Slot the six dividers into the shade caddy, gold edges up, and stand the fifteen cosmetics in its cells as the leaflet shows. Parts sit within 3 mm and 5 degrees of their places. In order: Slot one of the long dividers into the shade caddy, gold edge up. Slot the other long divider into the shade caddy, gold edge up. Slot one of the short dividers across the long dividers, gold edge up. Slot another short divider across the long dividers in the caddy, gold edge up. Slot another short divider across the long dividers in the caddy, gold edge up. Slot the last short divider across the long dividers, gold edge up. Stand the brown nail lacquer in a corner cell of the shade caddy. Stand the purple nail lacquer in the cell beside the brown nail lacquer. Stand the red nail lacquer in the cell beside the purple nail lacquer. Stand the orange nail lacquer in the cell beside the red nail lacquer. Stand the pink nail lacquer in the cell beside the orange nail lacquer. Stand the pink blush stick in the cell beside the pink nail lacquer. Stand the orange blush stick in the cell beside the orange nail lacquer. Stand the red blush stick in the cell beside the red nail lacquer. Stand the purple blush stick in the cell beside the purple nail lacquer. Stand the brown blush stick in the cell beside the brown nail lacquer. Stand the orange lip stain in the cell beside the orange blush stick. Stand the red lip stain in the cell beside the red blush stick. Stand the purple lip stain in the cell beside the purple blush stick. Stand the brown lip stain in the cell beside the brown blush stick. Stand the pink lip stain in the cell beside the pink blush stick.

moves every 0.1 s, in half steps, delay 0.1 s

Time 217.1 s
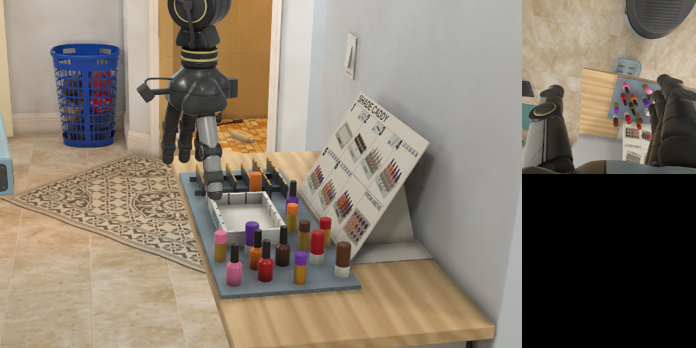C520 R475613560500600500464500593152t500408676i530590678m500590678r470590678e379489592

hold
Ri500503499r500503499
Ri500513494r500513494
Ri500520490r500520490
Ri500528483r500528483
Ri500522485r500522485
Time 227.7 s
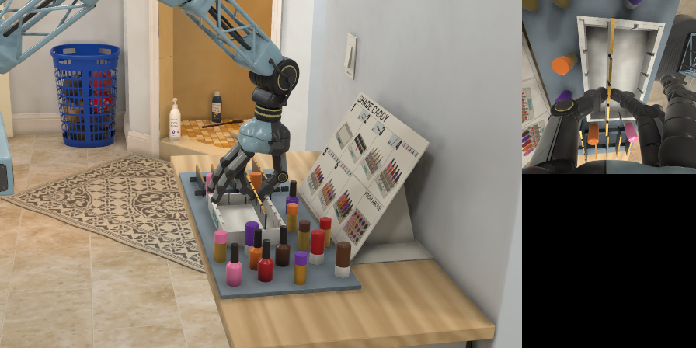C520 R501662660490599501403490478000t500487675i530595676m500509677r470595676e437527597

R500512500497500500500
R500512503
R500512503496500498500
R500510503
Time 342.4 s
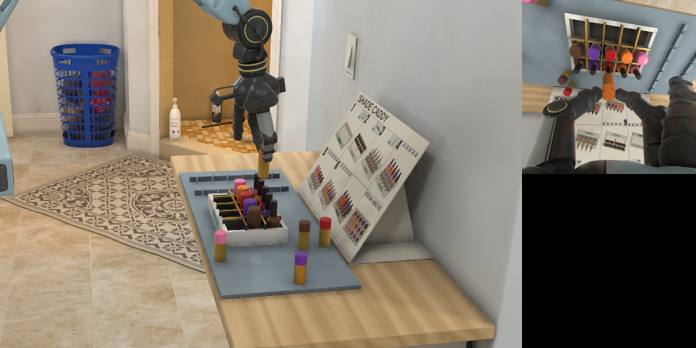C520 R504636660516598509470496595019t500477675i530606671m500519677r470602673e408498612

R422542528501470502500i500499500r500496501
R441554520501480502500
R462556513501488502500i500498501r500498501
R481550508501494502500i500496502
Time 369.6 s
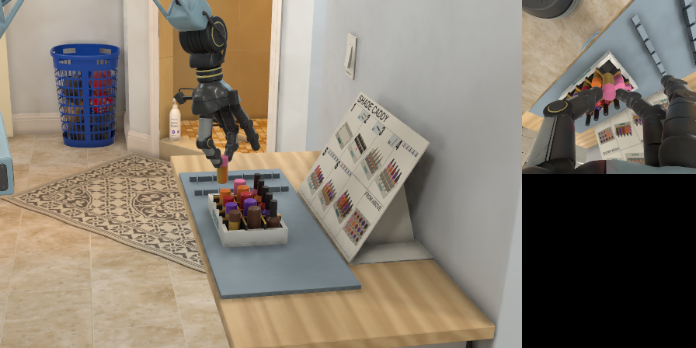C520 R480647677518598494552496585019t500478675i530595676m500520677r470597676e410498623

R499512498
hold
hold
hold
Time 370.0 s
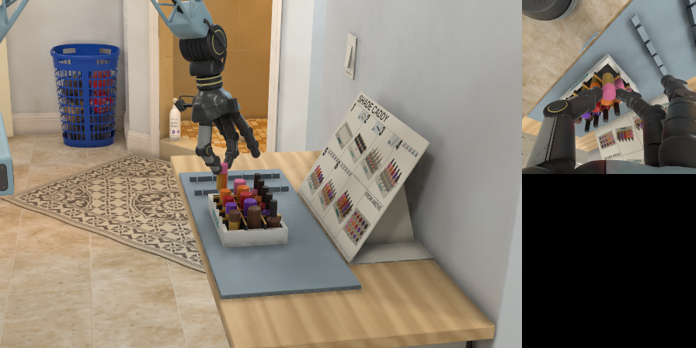C520 R480651678517598494553496585019t500478675i530595676m500520677r470597676e412499626

R502518499
R500536497
R500548497
R499546498
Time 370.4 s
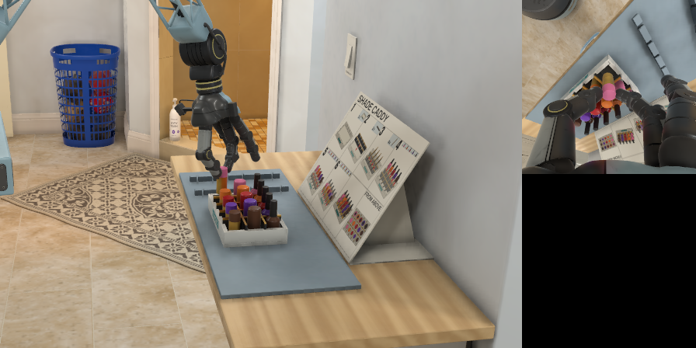C520 R480655677517598494553496585019t500478675i530595676m500520677r470597676e415501626

R499538498
R500524500
R500510500
hold
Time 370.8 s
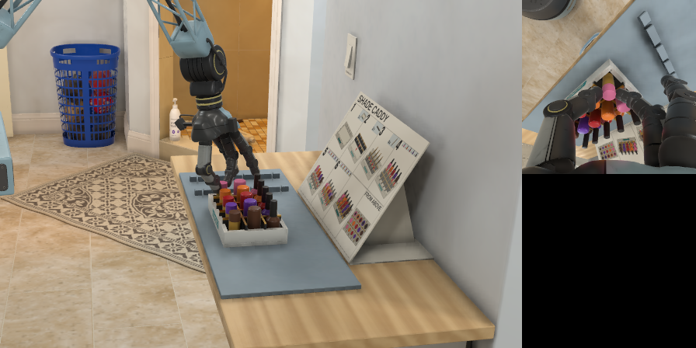C520 R480663677517598494553496585019t500478675i530595676m500520677r470597676e419504629

hold
R500502500t500508498m500488496
Rt500503499m500496499
R501502502t500499500m500501500
hold
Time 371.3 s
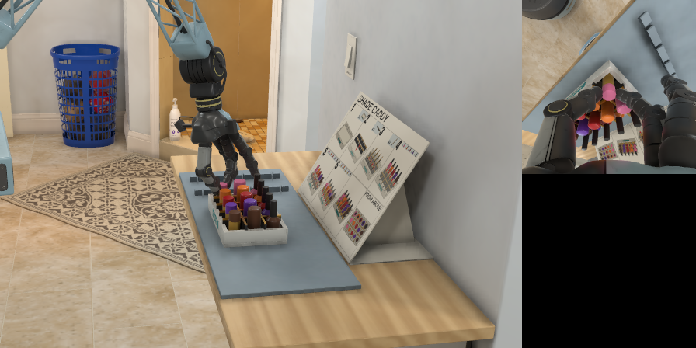C520 R480663677518598494552495585019t500478675i530595676m500520677r470597676e420504630

Rt500499500
Rt500499500m500501500
R499494498t500497500m500503500
R500484500
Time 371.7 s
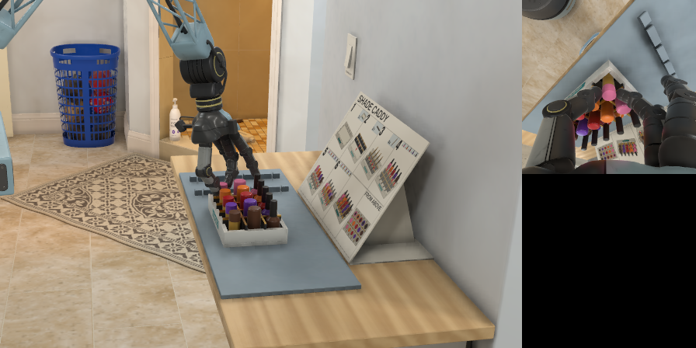C520 R480663677518598494553496585022t500476676i530595676m500522678r470597676e420505630

R500470500i500502499r500502499
R503456497t500498500i500514492r500514492
R515440487501492504500t500495500i500517491m500504500r500520487e476484458
R530428473501484507500t500492500i500516490m500508500r500520486e480490434
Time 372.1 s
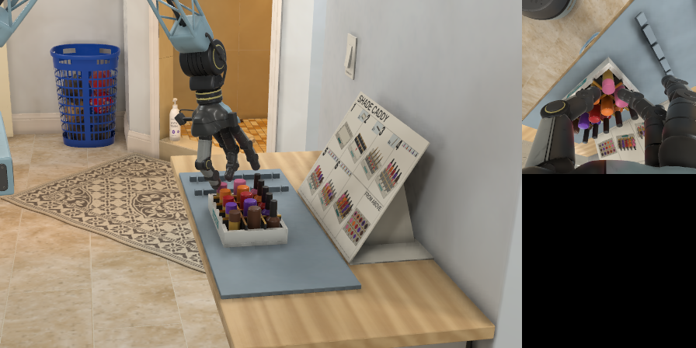C520 R481658677518598494552495585028t500473676i530599674m500525678r470600674e416502628

R544428462502478512500t500489500i500514490m500511500r500514489
R551432455503474513500t500488500i500513490m500512500r500509493
R559440452503470513500t500488500i500509494m500511500r500506496
R559446449501468514500i500506496m500508500
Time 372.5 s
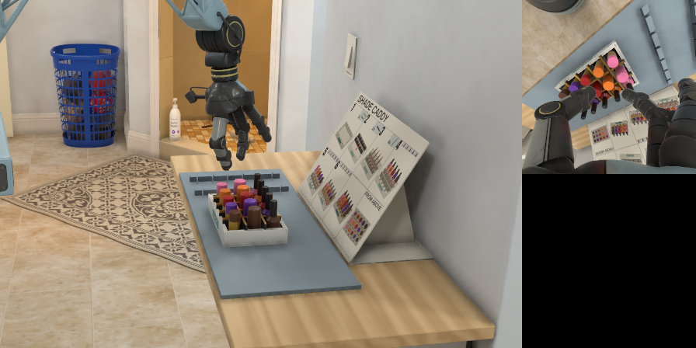C520 R488643671512599497539498592048t500463676i530619661m500535678r470621660e413501614

R554456453500472513500r500501499
R546466462499476511500
R536476471499482508500i500501499r500502498
R526482478499486506500r500504496
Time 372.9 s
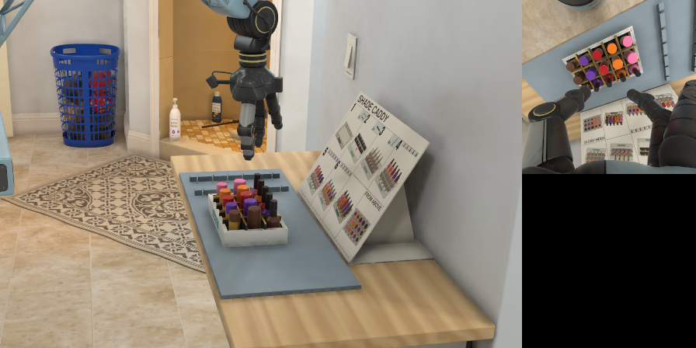C520 R499633661503600500520500598063t500456676i530623659m500543678r470622659e417506603

R515490487498492504500r500504496
hold
Rr500504496
Rr500503497
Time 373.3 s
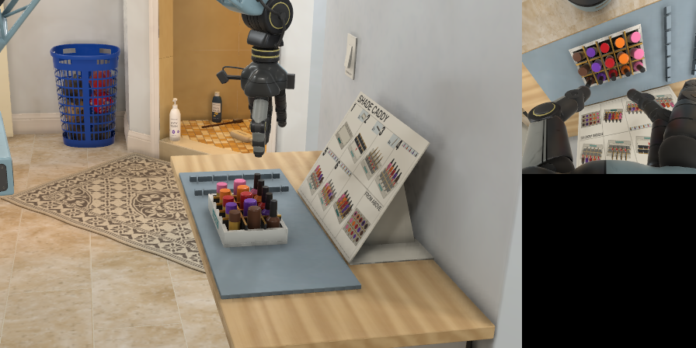C520 R503631658500600499513501599064t500455676i530623659m500543678r470622660e419508600

hold
hold
hold
Rr500503497
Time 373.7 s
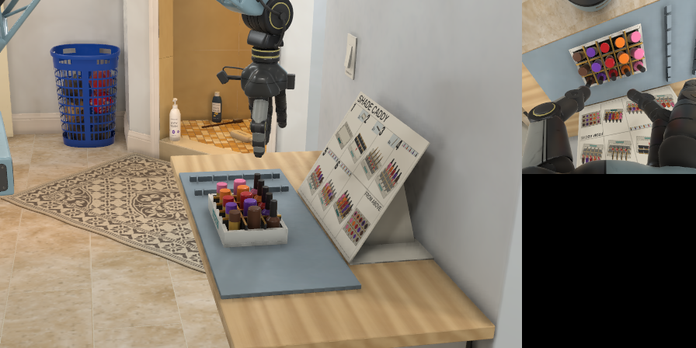C520 R503631658500600499513501599064t500455676i530623659m500543678r470621660e419508601

hold
hold
Rr500503497
hold
